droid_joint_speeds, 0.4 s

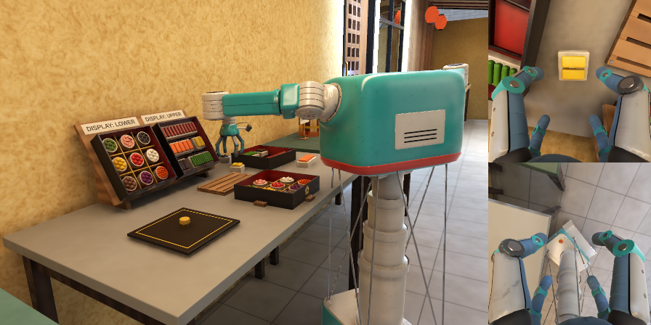R joints 77 79 -71 137 93 -83 -111, 326 -271 893, 0 -1 -100, -99 -10 0, 80, tips 0 -47 123, 47 0 123, 0 46 123, -46 0 123. L joints 66 69 -61 87 -92 88 -141, 510 392 861, 0 0 -100, -99 -12 0, 92, tips 0 53 123, 52 0 123, 0 -52 123, -52 0 124. Torso joints 372. Base. Camera -928 861 1188, 91 -34 -24, -35 -93 -4

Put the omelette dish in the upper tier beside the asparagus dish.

[0.00, 0.00, 0.00, 0.00, 0.00, 0.00, 0.00, 0.37, 0.000, 0.000, 0.000, 0.000, 0.000, 0.000, 0.000, 0.000, 0.000, 0.000, 0.000, 0.000, -0.10, -0.01, -0.03, -0.01, -0.05, -0.11, -0.07, 0.26, 0.000, 0.000, 0.000, 0.000, 0.000, 0.000, 0.000, 0.000, 0.000, 0.000, 0.000, 0.000, 0.000, 0.000, 0.000, 0.000]
